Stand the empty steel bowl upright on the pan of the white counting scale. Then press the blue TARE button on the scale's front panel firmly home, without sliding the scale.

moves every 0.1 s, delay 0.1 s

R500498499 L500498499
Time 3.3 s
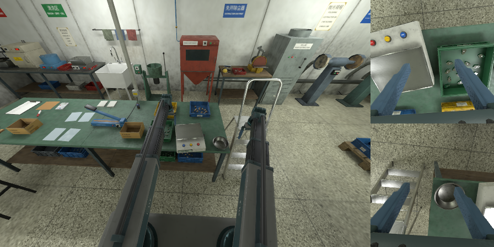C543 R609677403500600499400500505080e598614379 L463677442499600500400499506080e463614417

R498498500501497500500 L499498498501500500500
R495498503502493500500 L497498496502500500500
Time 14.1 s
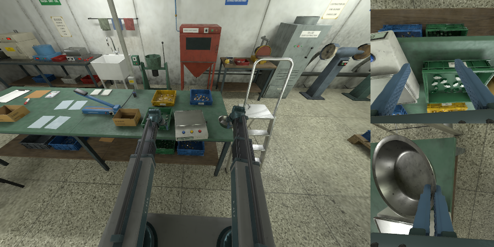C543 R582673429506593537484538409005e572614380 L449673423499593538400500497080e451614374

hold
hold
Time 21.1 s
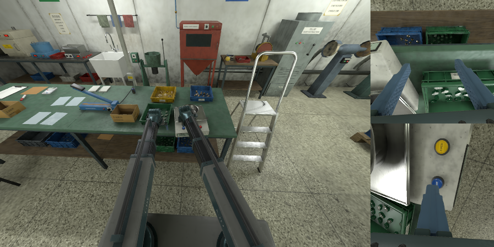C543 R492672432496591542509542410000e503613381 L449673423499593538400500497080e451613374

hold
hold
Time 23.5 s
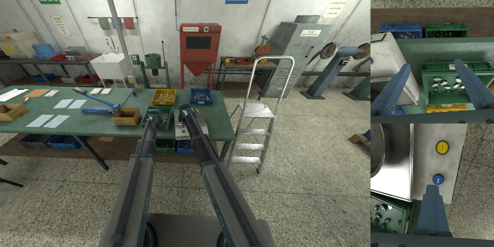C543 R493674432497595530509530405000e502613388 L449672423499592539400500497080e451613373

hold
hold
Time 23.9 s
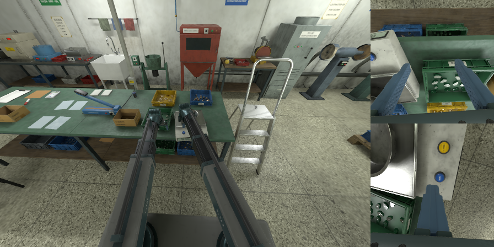C543 R493675432497596529509529405000e502614388 L449673423499593538400500497080e451614374

R501498499500500500540
R502498493501500500540
R504497484502500500540
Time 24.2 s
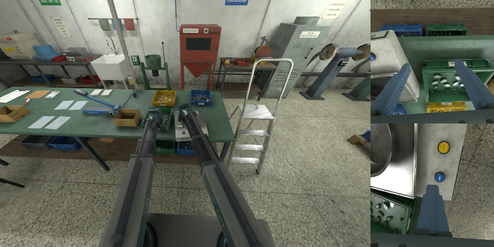C543 R493675431497596529509530405000e502614387 L449673423499593538400500497080e451614373

R507496474503500501540
R509495467504500501540
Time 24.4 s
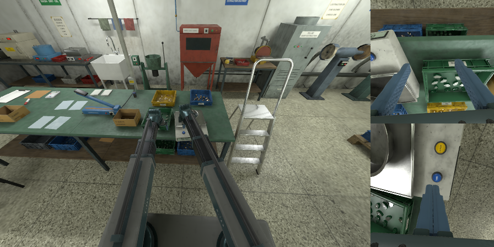C543 R494674429498595531509531405006e502614384 L449673423499593538400500497080e451614373

R509495469504500500540
R506496477503500500540
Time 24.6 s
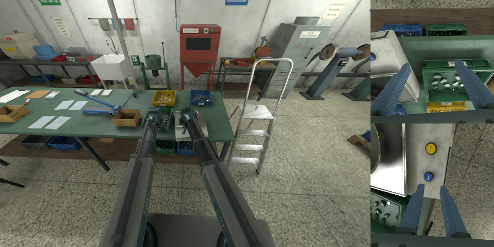C543 R495674422497594533509533406035e505614375 L449673423499593538400500497080e451614373

R503498487501500500531
hold
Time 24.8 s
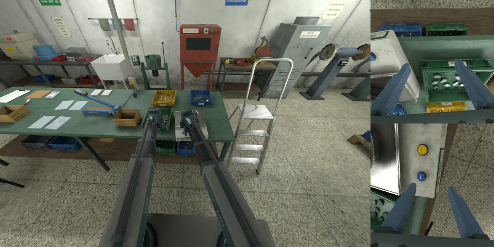C543 R497673416497593536509536407071e506614368 L449673423499593538400500497080e451614374

hold
hold
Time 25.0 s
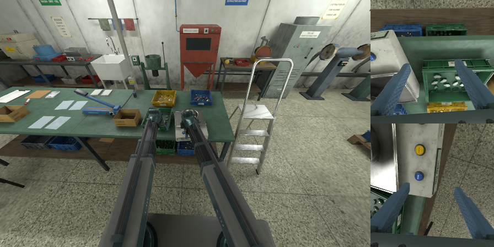C543 R497673415497593536509536407080e506614368 L449673423499593538400500497080e451614374

hold
hold
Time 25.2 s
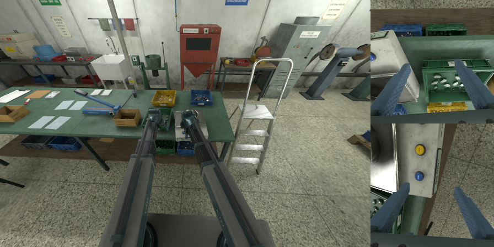C543 R497673415497593536509536407080e506614368 L449673423499593538400500497080e451614374

hold
hold
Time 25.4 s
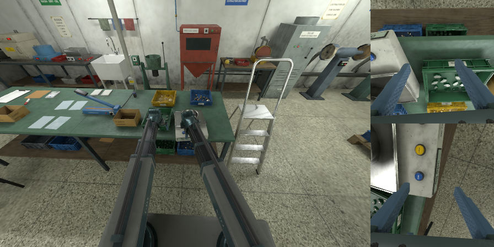C543 R497673415497593536509536407080e506614368 L449673423499593538400500497080e451614374

hold
hold
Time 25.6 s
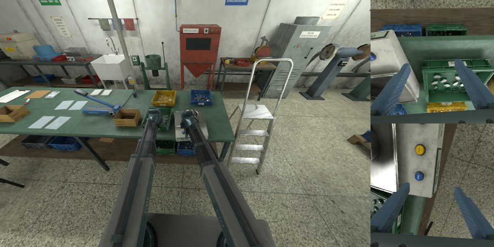C543 R497673415497593536509536407080e506614368 L449673423499593538400500497080e451614374

hold
hold
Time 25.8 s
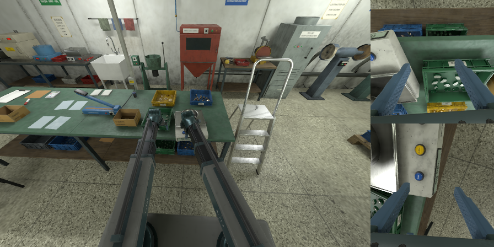C543 R497673415497593536509536407080e506614368 L449673423499593538400500497080e451614374

done
